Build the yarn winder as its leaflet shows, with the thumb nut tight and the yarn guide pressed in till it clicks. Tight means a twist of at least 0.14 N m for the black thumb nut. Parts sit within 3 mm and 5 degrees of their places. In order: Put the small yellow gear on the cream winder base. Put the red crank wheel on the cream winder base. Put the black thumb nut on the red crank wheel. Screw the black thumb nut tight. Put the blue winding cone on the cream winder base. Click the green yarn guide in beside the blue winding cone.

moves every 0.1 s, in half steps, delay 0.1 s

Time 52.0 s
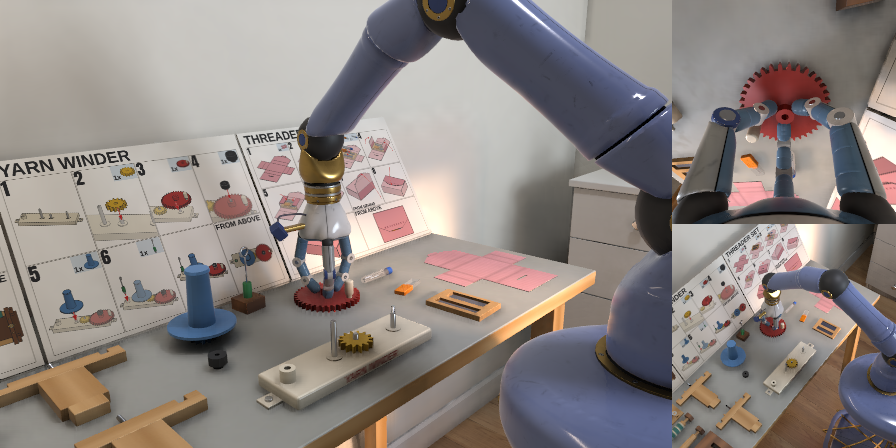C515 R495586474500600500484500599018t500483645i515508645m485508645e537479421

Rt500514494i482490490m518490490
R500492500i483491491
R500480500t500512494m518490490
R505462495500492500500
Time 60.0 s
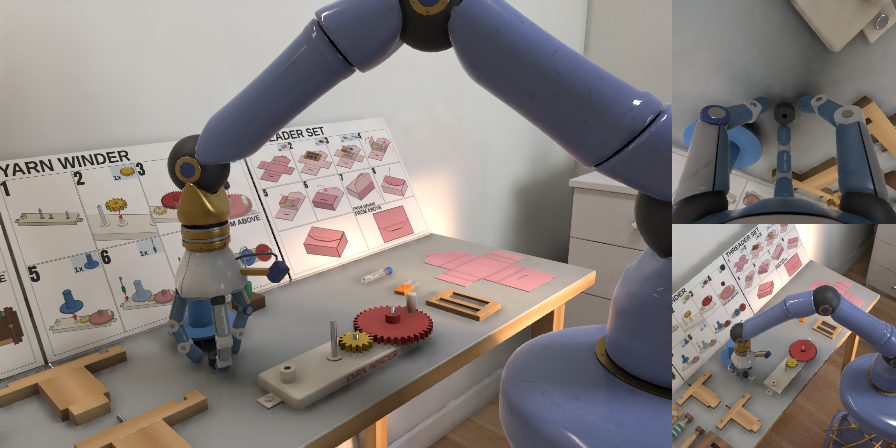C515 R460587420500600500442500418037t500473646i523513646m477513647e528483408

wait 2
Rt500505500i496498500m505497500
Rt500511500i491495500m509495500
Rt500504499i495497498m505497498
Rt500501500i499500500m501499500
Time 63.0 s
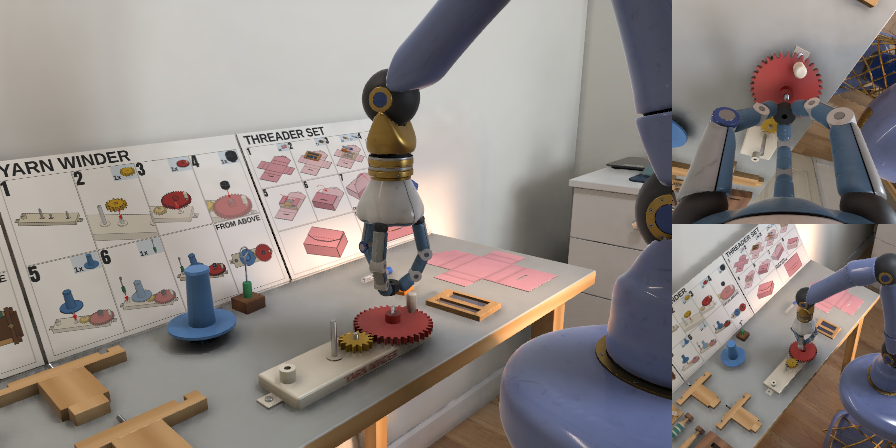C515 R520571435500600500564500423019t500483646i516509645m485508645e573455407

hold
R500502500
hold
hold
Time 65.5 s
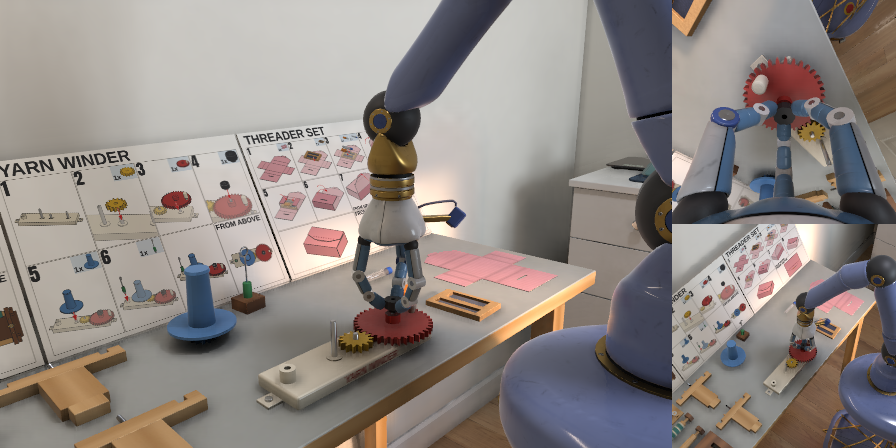C515 R520577435500600500434500425019t500482646i516509645m485508645e567456407

R500500498500608500500
R500502498500610500500
R500502498500610500500
R500500498500608500500
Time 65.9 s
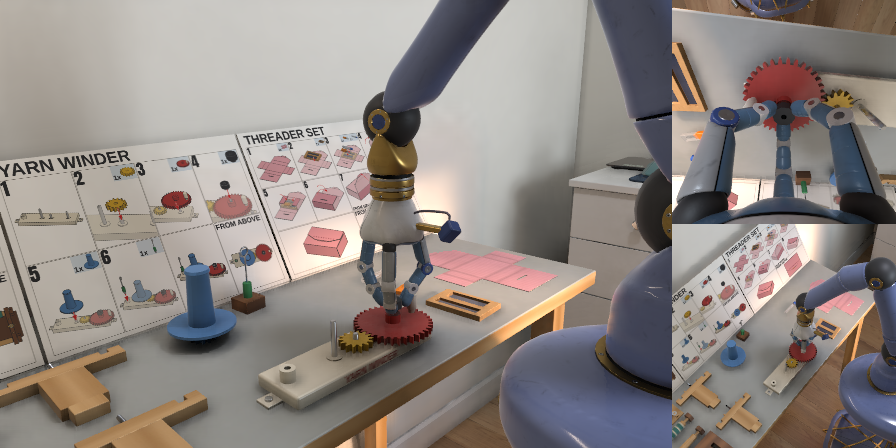C515 R520577435500600500401500487019t500482646i515509645m485508645e566456404

R500502498500608500500
R500502498500610500500
R500500498500610500500
R500500498500608500500
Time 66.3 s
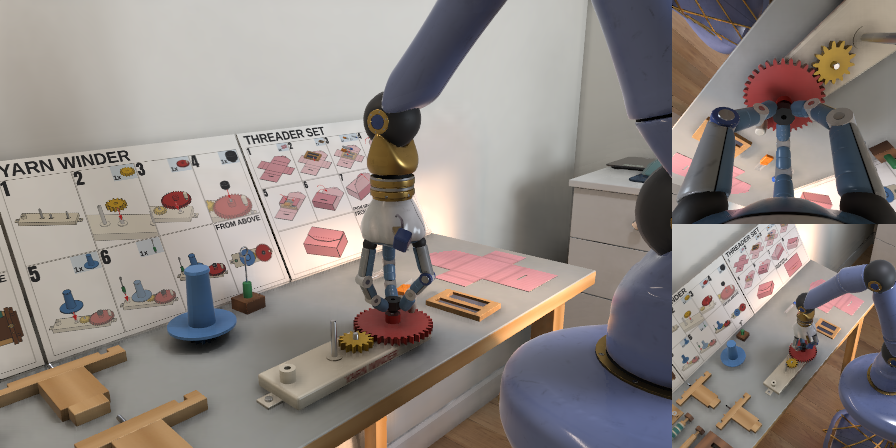C515 R520577435500600500429500570019t500483646i515509645m484508645e564456402

R500502498500608500500
R498502498500608500500
R498500500500610500500
R498500500500610502500i482488489m519490489
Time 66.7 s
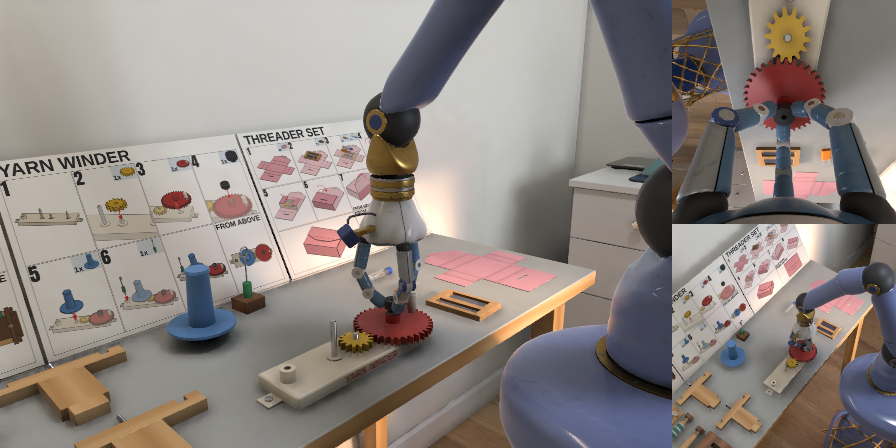C515 R520577435500600500492500600019t500483645i515509645m484508646e563456400

R498500500502608502500
R498500500502608500500
R498500500500608500500
R498500500500610502500
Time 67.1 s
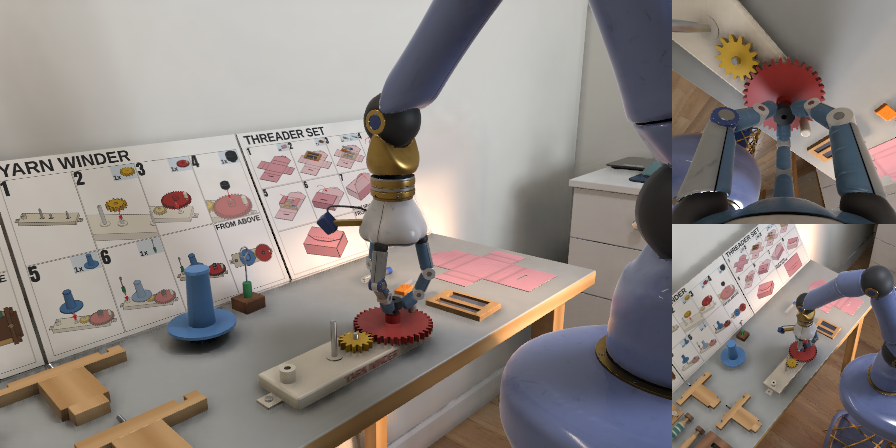C515 R521577435500600500567500575019t500483645i515509645m485508645e561456397

R498500500502608502500
R498500500502608500500
R498500502500610500500
R498500502500610500500
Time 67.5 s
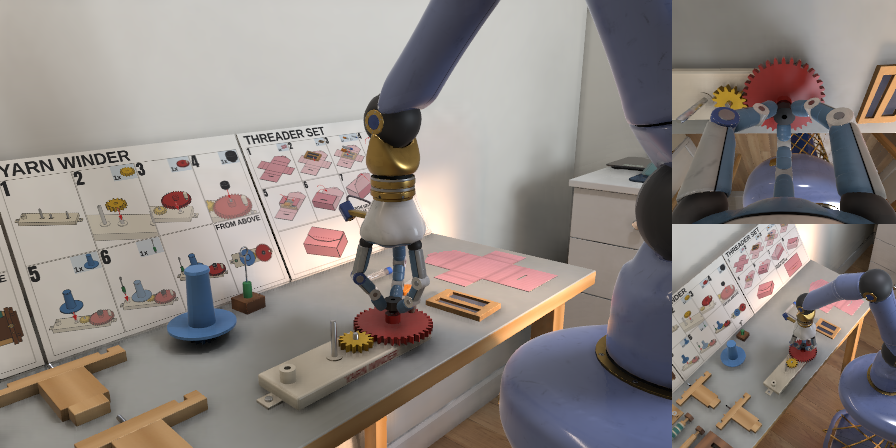C515 R520577435500600500600500503019t500483645i515509645m485509645e559457394

R498500502502608500500
R498500502502608502500
R500500502500604502500e470512462
R502502502500596500500e439532426
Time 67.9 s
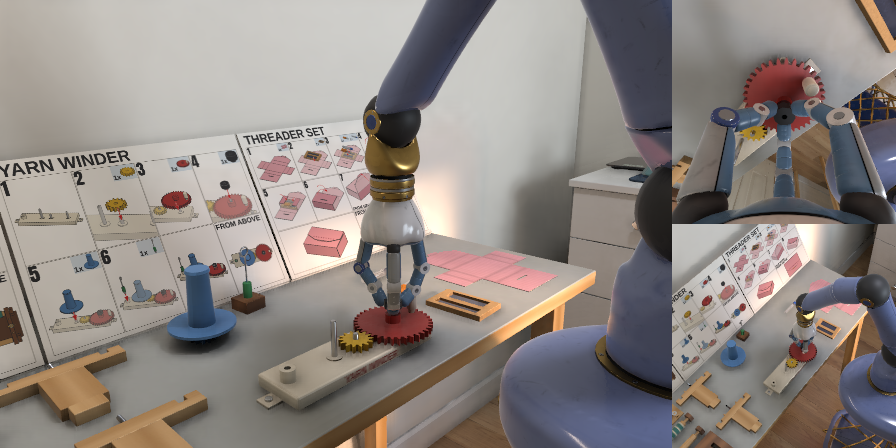C515 R520577435499600500572500431019t500483645i515509645m485508645e555458388

R500500502502566500500e439536424
R498498502502528500500
hold
hold
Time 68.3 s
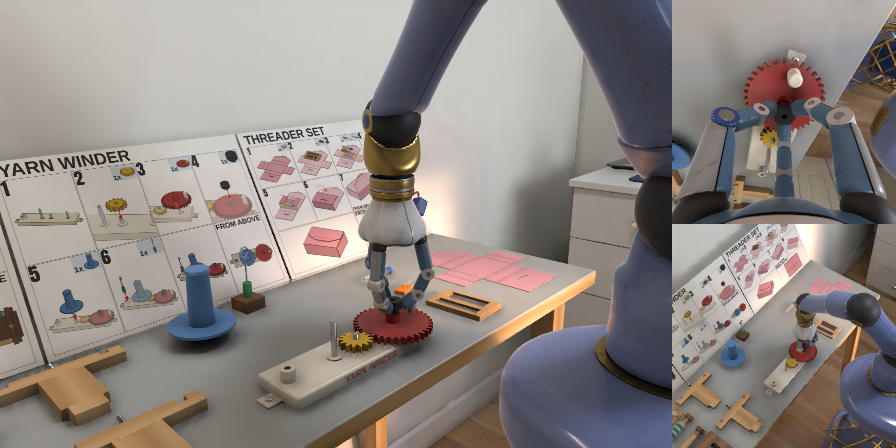C515 R520577435500600500548500412019t500483645i516509646m485509645e547463379

R500498502t500513493i482489489m516490490
R500496502t500506497i491495496m508495496e495504491
Rt500499500i500500501m500500501
R500492502500492500500i501500500m499500500
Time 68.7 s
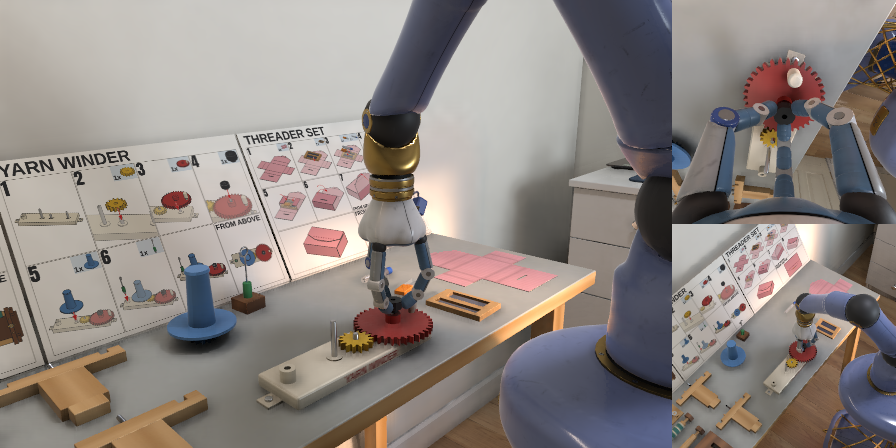C515 R520577435500600500549500413022t500482646i517510647m484510647e546463378

R500480502500450500500t500499500i501500500m499501500
R500472502500404500500t500498500i501500499m499501499
R500480502500384498500i501500499
R500494500500380498500t500498500i502501500m498501500
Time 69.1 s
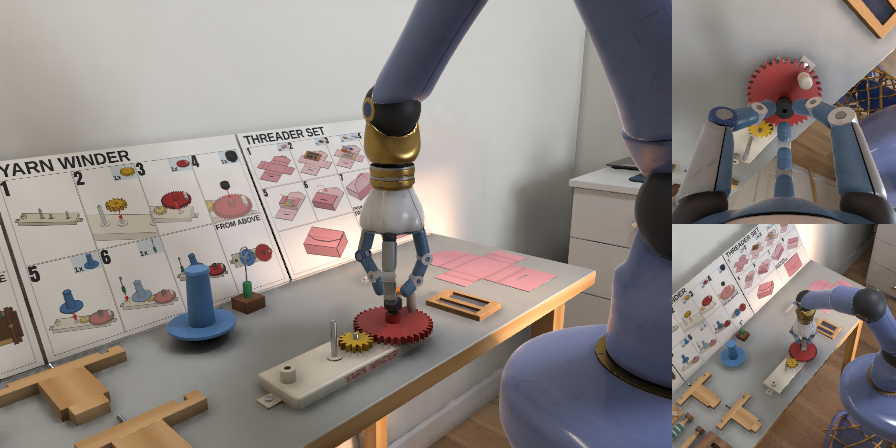C515 R520573435500600500588500453024t500480646i518510646m483510646e553459382

R500500500500380498500t500498500m498501500
R500500500500380500500t500498501i501501501m498501501
R500500500500380500500t500498501
R500500500498380498500i501501500
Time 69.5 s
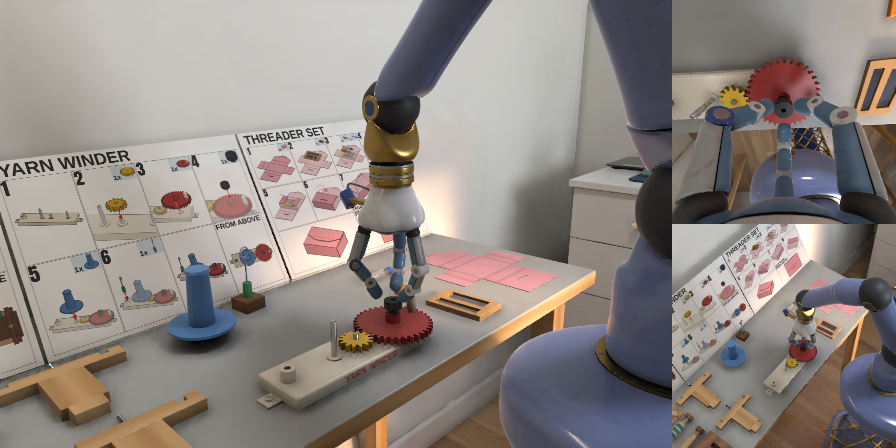C515 R520573435500600500592500540029t500477646i520511647m480512647e558456388

R500498500498380498500m499500500
R500500500498380500500
R502500500500380500500
R500500500500380500500
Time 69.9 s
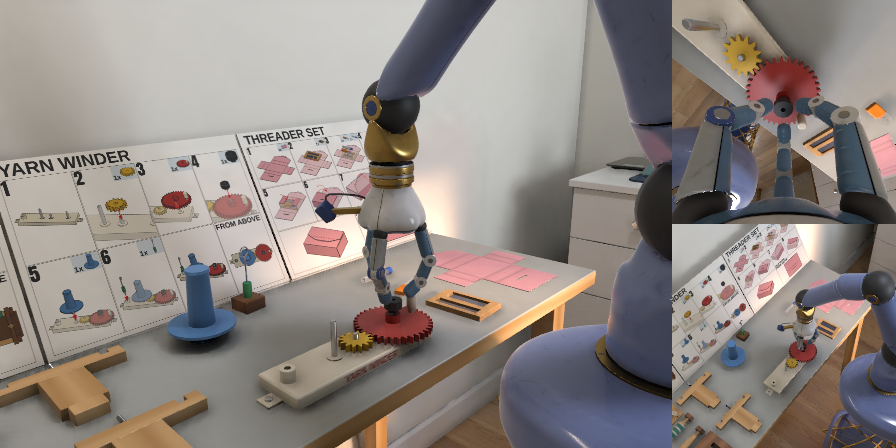C515 R520573435500600500526500597030t500477647i520512646m480512647e562455393

R500500500498380498500
R500500500498380498500
R500500500500380500500
R500500500500380500500e507500505
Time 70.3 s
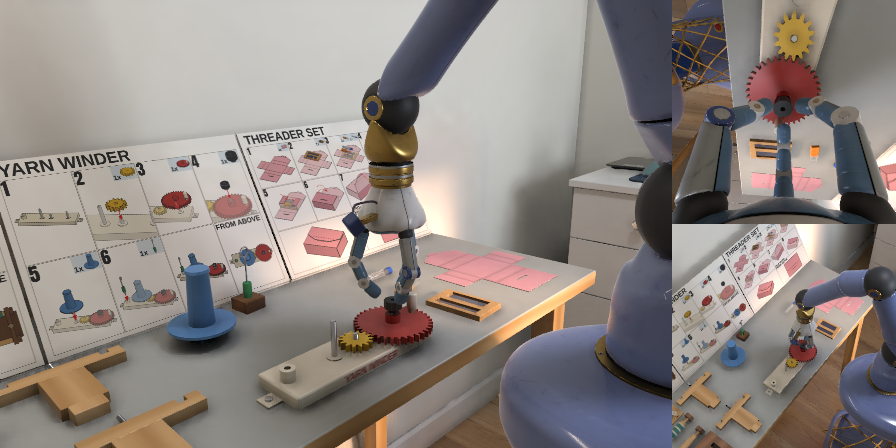C515 R520573435500600500432500574030t500477647i520512646m480512647e564455396

R500500500498380500500
R500500500498380498500
R500498500500380500500
R500500500500380500500
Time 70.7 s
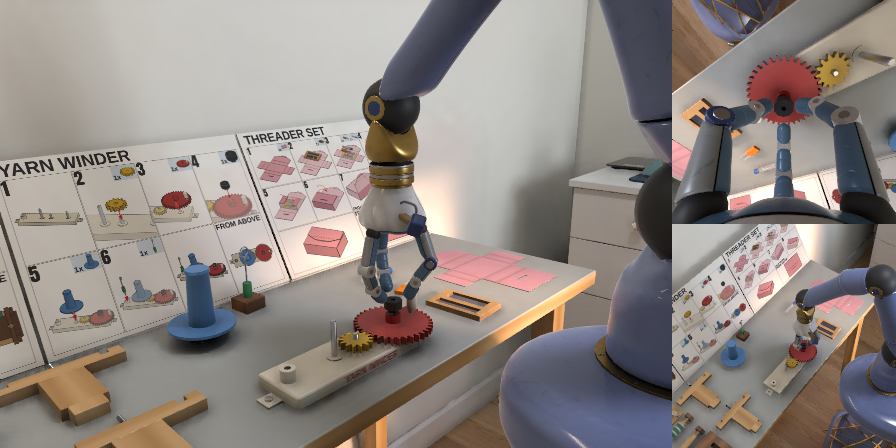C515 R520573435500600500400500493030t500477647i520512646m480512647e565455398

R500500500500380500500
R500500500500380500500
R500500500500380500500
R500500500500380500500
